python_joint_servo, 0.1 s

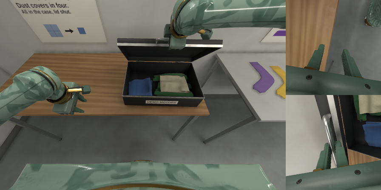R joints 113 32 -104 107 82 -86 21, 581 -120 389, 74 -2 -68, -68 2 -74, 12. L joints 31 59 -33 137 100 -124 9, 360 271 208, 24 -1 -97, -97 3 -24, 40. Torso joints 399. Base. Head 0 54. Camera 119 0 626, 58 0 -81, 0 -100 0
right.servo_j([1.981, 0.552, -1.818, 1.874, 1.426, -1.506, 0.363])
right.gripper.move(0.012)
left.servo_j([0.533, 1.027, -0.583, 2.399, 1.741, -2.165, 0.151])
left.gripper.move(0.040)
torso.move(0.399)
base.move(0.000, 0.000, 0.000)
head.move(0.002, 0.949)

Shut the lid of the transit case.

right.servo_j([1.969, 0.572, -1.853, 1.979, 1.388, -1.534, 0.469])
right.gripper.move(0.009)
left.servo_j([0.534, 1.025, -0.585, 2.398, 1.741, -2.167, 0.153])
